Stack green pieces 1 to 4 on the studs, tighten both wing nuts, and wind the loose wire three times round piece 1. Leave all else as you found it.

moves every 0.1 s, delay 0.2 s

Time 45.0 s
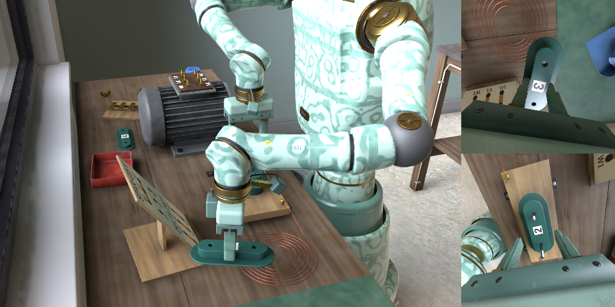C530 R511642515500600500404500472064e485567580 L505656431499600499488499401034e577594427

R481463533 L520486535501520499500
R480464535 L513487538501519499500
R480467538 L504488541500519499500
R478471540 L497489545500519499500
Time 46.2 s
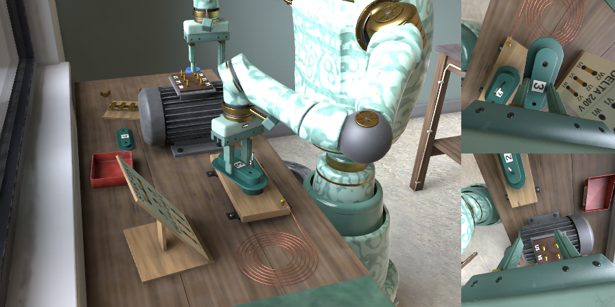C530 R482614566500600499404500472064e481552638 L502643487500600500416500445034e553598436

R474507548 L485493544500516501500
R474507547 L487494537500514501500
R477507542 L491496525501510500500
R480507536 L495497515501506500500
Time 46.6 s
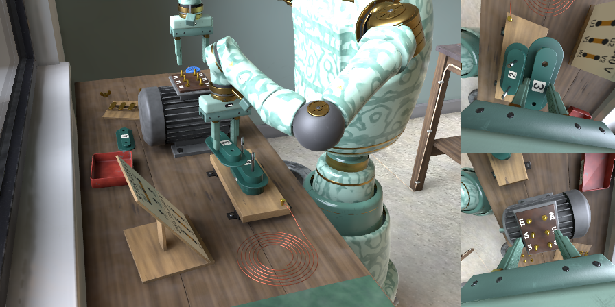C530 R471616586500600499404500472064e488558657 L496640506500600499406500467034e537598447

R486505526 L498498507
R491502516 L500499502
R496501507
R499500502
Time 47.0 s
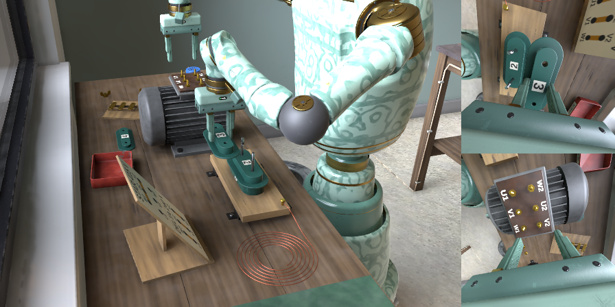C530 R465619598500600499404500472064e493561665 L494640510500600500404500472034e534598451

hold
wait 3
R501500499
hold
hold
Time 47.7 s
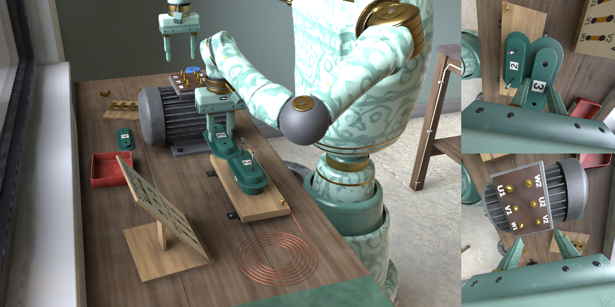C530 R464619598500600500404500472064e493562665 L494640510500600500404500472034e534598450

hold
L507500502
L515501505e503503499
L524502508e504503498
L530502511e504501497
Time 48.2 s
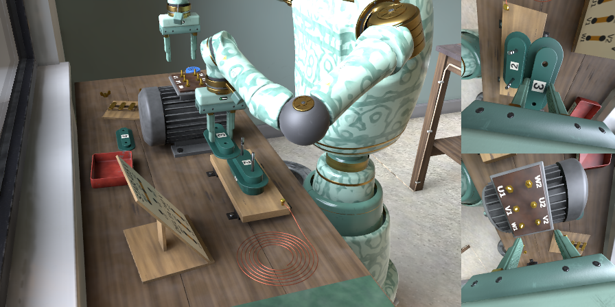C530 R464619598500600500404500472064e493562665 L496640510500600500404500472034e535598450

L531502511500499499500e503501497
L527503509
L517506505
L507508502500500500500
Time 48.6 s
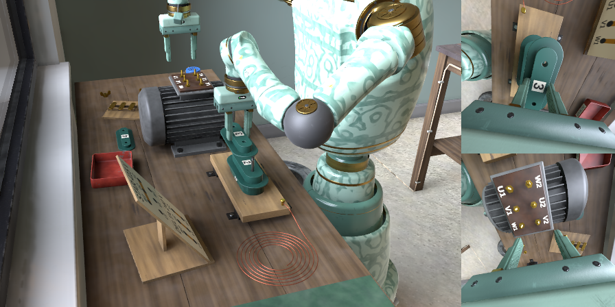C530 R464619598500600500404500472064e493562665 L508641515500600500404500471034e537599449

L501508501
L500508500
L500511500
L500515500
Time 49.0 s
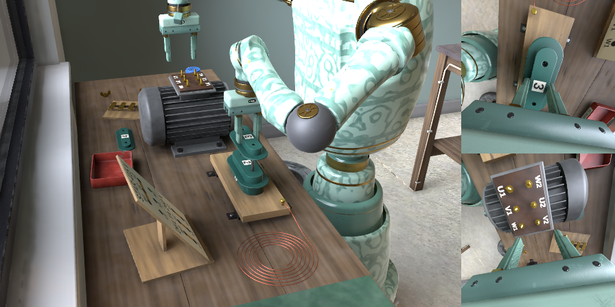C530 R464619598500600500404500472064e493562665 L511645516500600500404500471034e538602449

L500521500
L500524500
L501519500
L501510500e506511503
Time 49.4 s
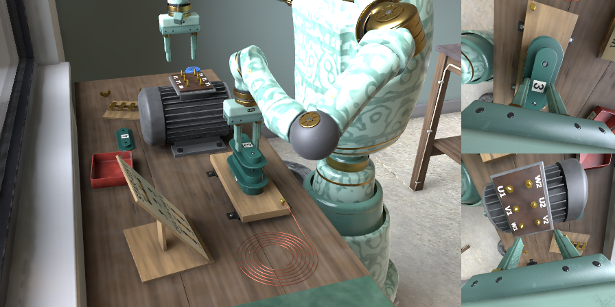C530 R464619598500600500404500472064e493562665 L511653516500600500404500471034e541608450

L500504500
hold
hold
R497500498499501499495 L501500500500500500518
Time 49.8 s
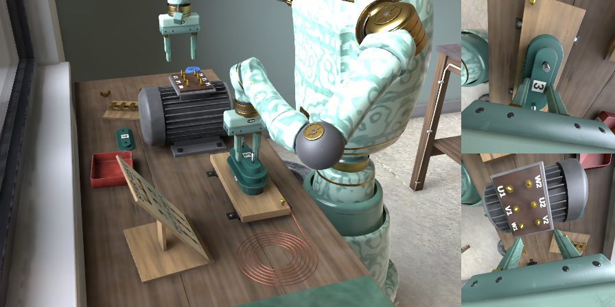C530 R464619598500600500404500472064e493562665 L511657516500600500404500471034e543611451

R493500496497502499500
R486500494493503499500
R479500492490505498500 L500499500
R473501489487506497500 L500493500
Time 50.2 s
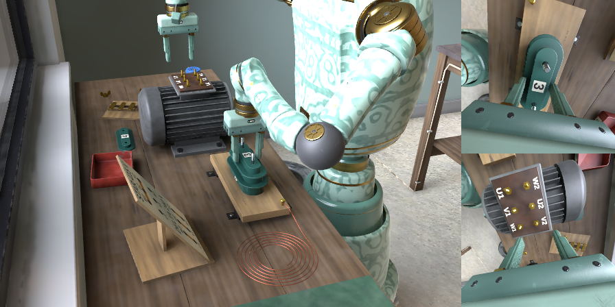C530 R462619597501600496404500474059e492563665 L511657516500600500404500471052e543612451

R470501487486507497500 L500486500
R468500487485507497500 L501475499
R469499486484507498500 L501466497
R471500488486507499500 L503466488
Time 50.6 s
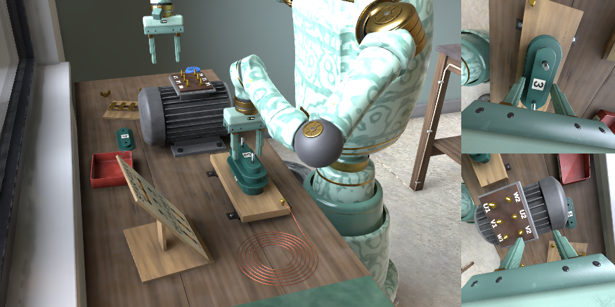C530 R450619592504597477402500483059e490567663 L511653515500600500404500471052e541607450

R475500490488506499500 L506472476
R483499492491504500500 L508478463e525483473
R490499494494503500500 L510482453e536486470
R495499498 L511484449e543485470
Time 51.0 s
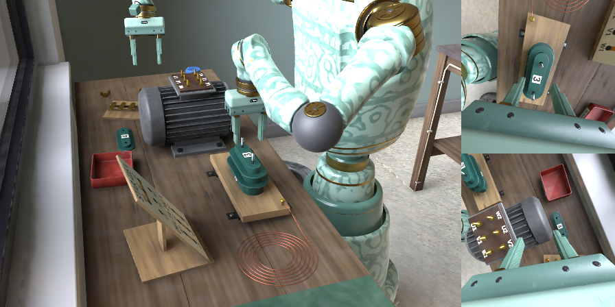C530 R438619588504591459400500491059e488571660 L512639508499600500404500471052e544596441

L511484448499500500500e545484473
R501499500 L511484448e546483477
L511484448e546483481
L510484448
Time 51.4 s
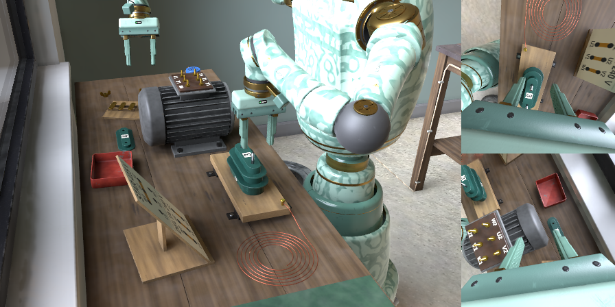C530 R436619587503589455400500493059e488571660 L517632486499600500404500471052e564590429

L510484448
L511484448
L511484450
L510485453
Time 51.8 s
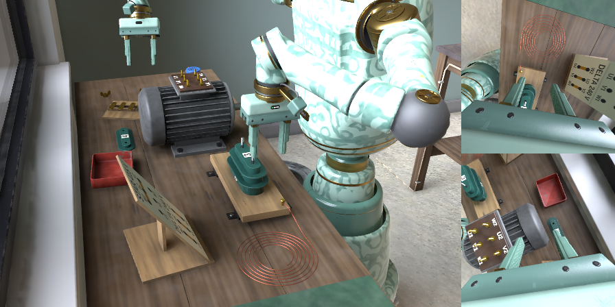C530 R436619587503589455400500493059e488571660 L521625464500600500404500471052e583582424

L508487459
L506490470
L504494482
L502497492
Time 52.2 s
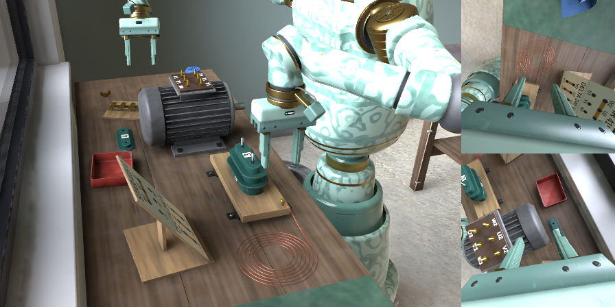C530 R436619587503589455400500493059e488571660 L525619445500600501404500471052e594576423

hold
hold
hold
B499498502
B498489510
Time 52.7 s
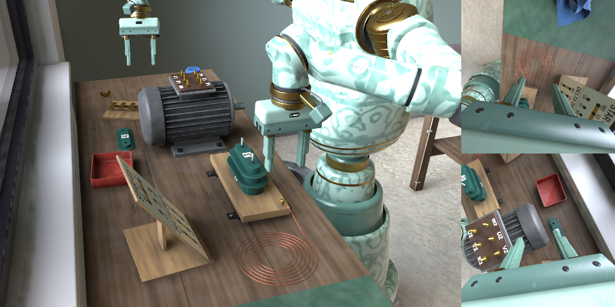C530 R436619587503590456400500493059e488571660 L525618442500600500404500471052e595575423

B496477520
B495466530
B494458536
B493454540
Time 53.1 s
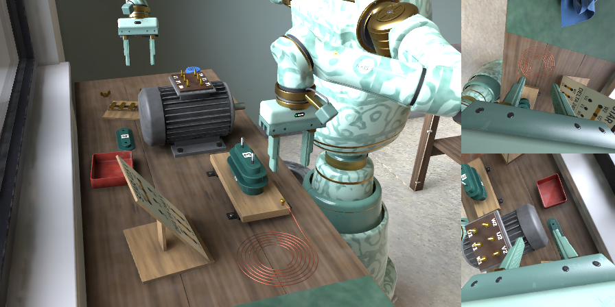C530 R435619586505590456401500489059e482571663 L530619445500600500406500467052e601575432

B493454540
B493457538
B494464532
B496474523
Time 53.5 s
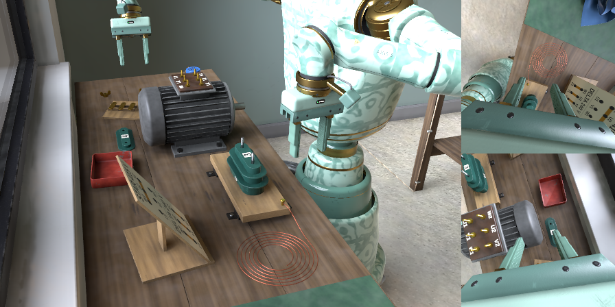C530 R430619588510589457402500478059e468571669 L541618459500600500410500456052e613575454

B498485512
hold
hold
L501500499
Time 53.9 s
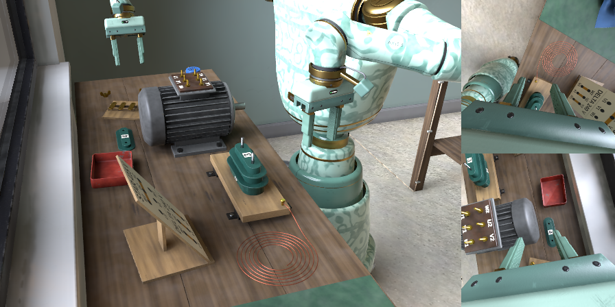C530 R427619589513589457404500472059e463571671 L545618466500600500413500451052e617575463

hold
hold
hold
hold
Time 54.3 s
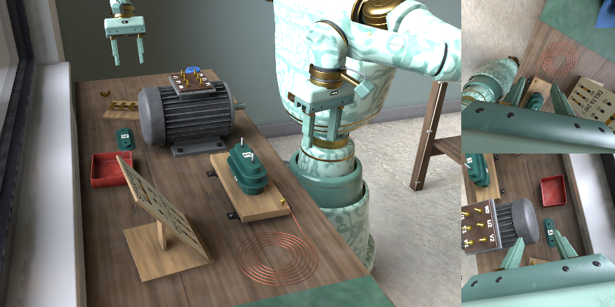C530 R428619588513589457404500472059e463571671 L545618466500600500413500451052e617575463

R499504499
R497510499
R494520497
R491528496
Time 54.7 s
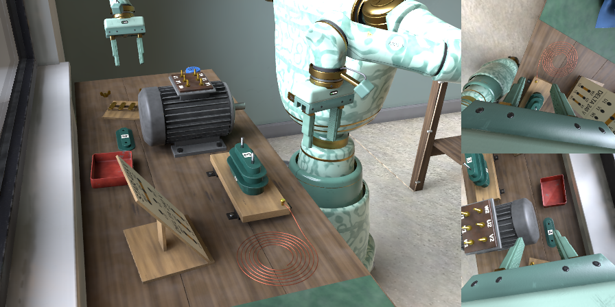C530 R427621588513589457404500472059e462572671 L546618466500600500413500451052e617575463

R488537494
R486542493
R486545492
R487545493
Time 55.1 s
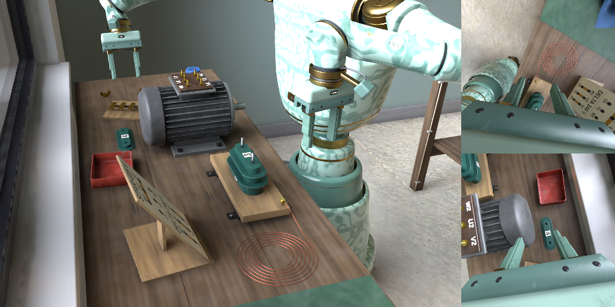C530 R423634586513589457404500472059e461579665 L546618466500600500413500451052e617575463

R489540494
R492534496e500514483
R495524498
R497514499
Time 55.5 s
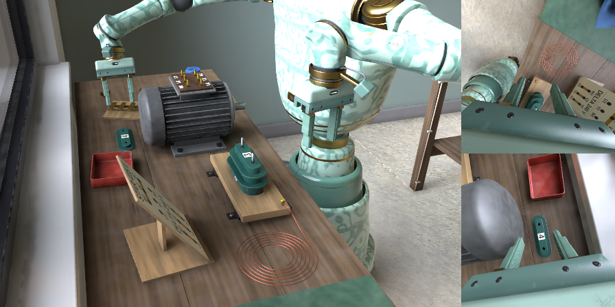C530 R417652583513589457404501472059e460588656 L545618466500600500413500451052e617575463

R499507500
hold
hold
hold
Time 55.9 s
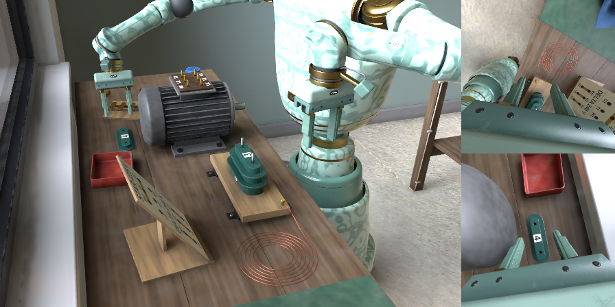C530 R416658583513590457404500472059e461590654 L545618466500600500413500451052e617575463

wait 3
R500499501
hold
hold
R500499500
hold
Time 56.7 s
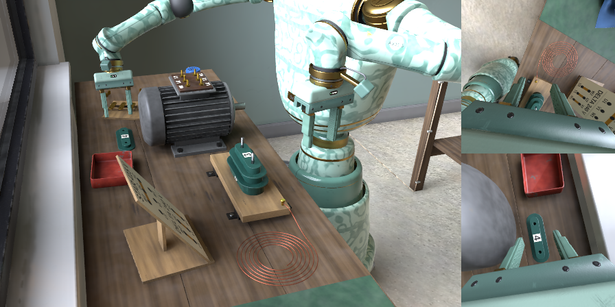C530 R416658583512590457404500472059e461590654 L546618466500600500413500451052e617575463

R500500500
R501506500
R501513500
R501522499500501500500
R501529499
R501529499500501500500
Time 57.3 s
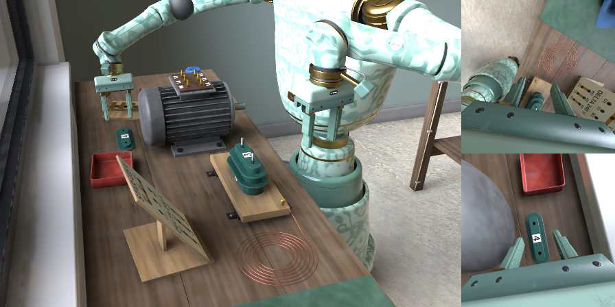C530 R416663583512590457404500473059e461593653 L546618466500600500413500451052e617575463

R501525500
R501520500
R501515500
R500508500
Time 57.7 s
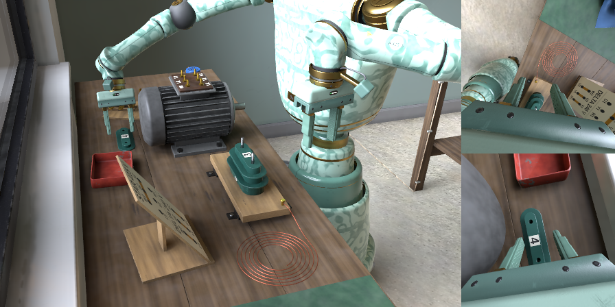C530 R416675582512590457404500474059e463599648 L546618466500600500413500451052e617575463

hold
hold
R500499500500500500460
R500499500500500500460
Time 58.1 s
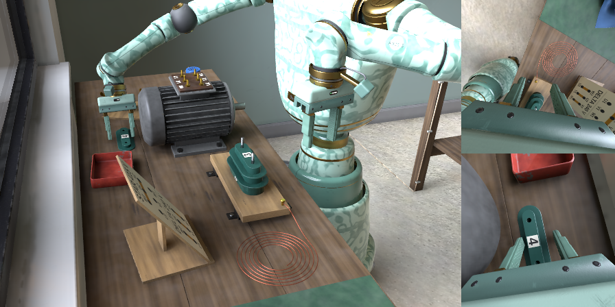C530 R416677582512590457404500474059e463600647 L546618466500600500413500451052e617575463

R500499500500500500460
R501499501500500500474
hold
hold
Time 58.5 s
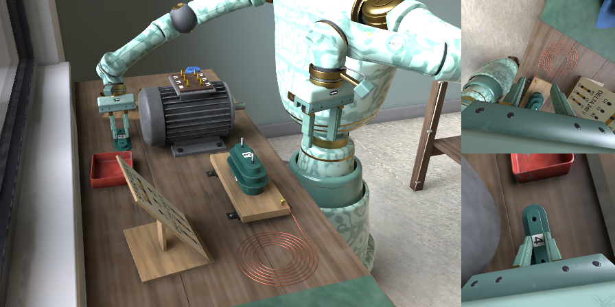C530 R416677582512590457404500474025e463600647 L545618466500600500413500451052e617575463

R500500500
hold
hold
hold
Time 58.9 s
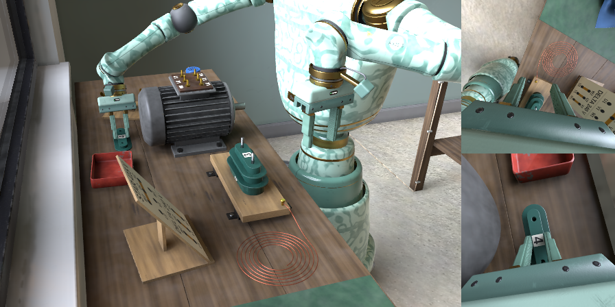C530 R416677582512590457404500474025e463600647 L546618466500600500413500451052e617575463

R500493500
R500485499
R500475496
R499468491e494481504
R498463478
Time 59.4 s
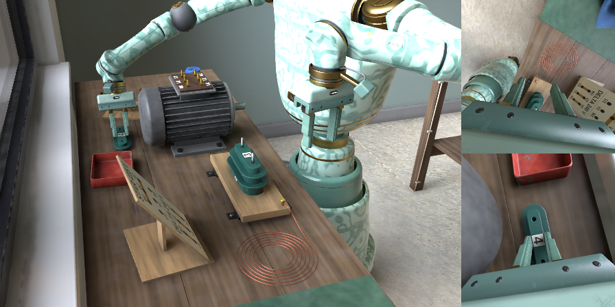C530 R416673582512590457404500474025e462598649 L545618466500600500413500451052e617575463

R497463466
R501465457
R506469455
R517475455
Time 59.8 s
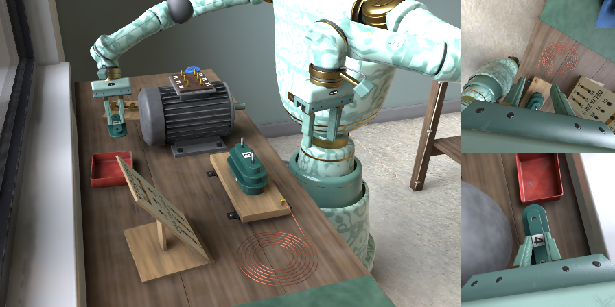C530 R415658571512590457404500474025e460590641 L545618466500600500413500451052e617575463

R528482456e500488481
R536488458e500490486
R540492460e501493486
R542495462499499500500e502495484
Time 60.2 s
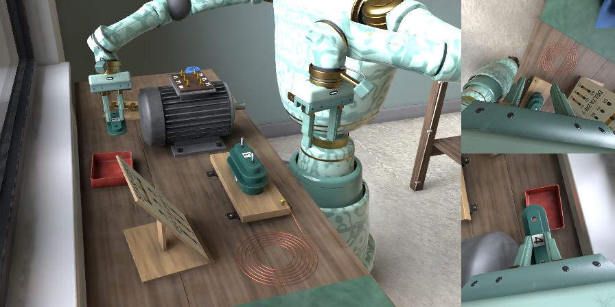C530 R424648551512590457404500474025e460585632 L545618466500600500413500451052e617575463

R542494462
R543495462
R543495462
R542494462
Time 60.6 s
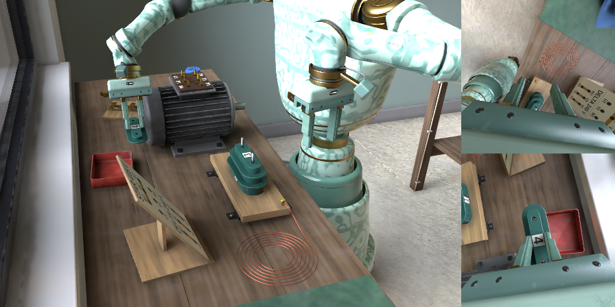C530 R442646535512589457404500473025e461583623 L546618466500600500413500451052e617575463

R542494462e511493468
R545494465e511491468
R547493469
R550492477
